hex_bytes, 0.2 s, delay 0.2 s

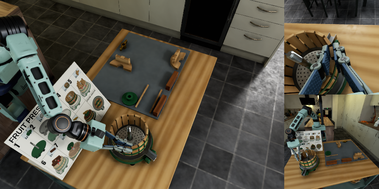R -65 842 324, 77 64 -4, -5 0 -100, 10. Base. Camera 1867, 0 82 57, 100 0 0

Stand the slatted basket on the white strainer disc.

7AC7FA84F800800800FFF800800800
